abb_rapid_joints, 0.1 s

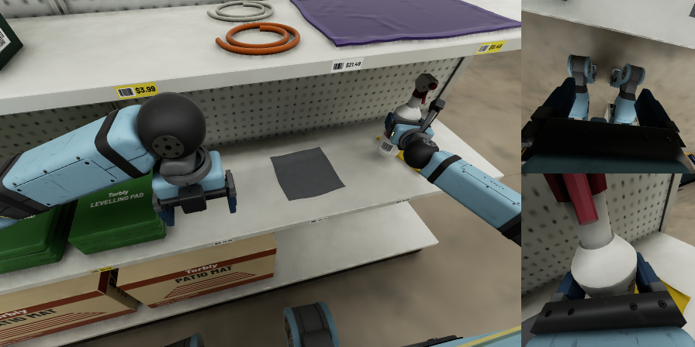R joints 2 53 -12 102 -27 -42 83, 620 -588 766, 90 -41 -14, -41 -91 -1, 71. L joints 65 19 -71 123 75 -111 98, 386 27 868, 0 0 -100, 0 -100 0, 94. Torso joints 151. Camera 143 -19 1218, 63 -16 -76, -24 -97 0
T_ROB_R: MoveAbsJ [1.6,52.8,-12.2,101.7,-27.1,-41.5,82.8], vmax, fine, tool0;
T_ROB_R: g_MoveTo 70.6;
T_ROB_L: MoveAbsJ [65.3,18.7,-71.3,123.5,75.2,-110.8,98.2], vmax, fine, tool0;
T_ROB_L: g_MoveTo 94.0;
Set_torso [151.0];

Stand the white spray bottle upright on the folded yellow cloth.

T_ROB_R: MoveAbsJ [3.5,53.2,-10.9,96.5,-26.4,-41.8,83.1], vmax, fine, tool0;
T_ROB_R: g_MoveTo 66.5;
T_ROB_L: MoveAbsJ [65.3,18.8,-71.3,123.6,75.2,-110.8,98.3], vmax, fine, tool0;
